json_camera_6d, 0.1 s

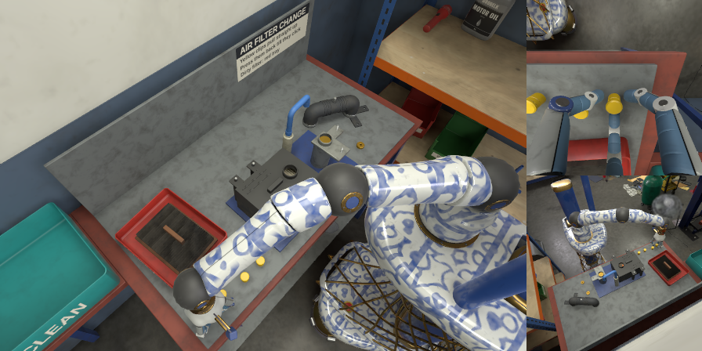R -133 343 816, -1 53 85, -96 24 -16, 34, tips 0 -25 147, 21 12 146, -22 13 146. Base. Camera 1725, 1 -53 -85
{"arm": {"position": [-0.133, 0.343, 0.816], "rotation": [0.286, 0.814, -0.506, -0.958, 0.236, -0.163], "gripper": 0.034, "thumb": [0.000, -0.025, 0.147], "index": [0.021, 0.012, 0.146], "middle": [-0.022, 0.013, 0.146]}, "base": [0.000, 0.000, 0.000]}

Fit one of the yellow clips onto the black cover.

{"arm": {"position": [-0.133, 0.343, 0.816], "rotation": [0.286, 0.814, -0.506, -0.958, 0.235, -0.163], "gripper": 0.029, "thumb": [0.000, -0.021, 0.147], "index": [0.018, 0.011, 0.146], "middle": [-0.019, 0.011, 0.146]}, "base": [0.000, 0.000, 0.000]}
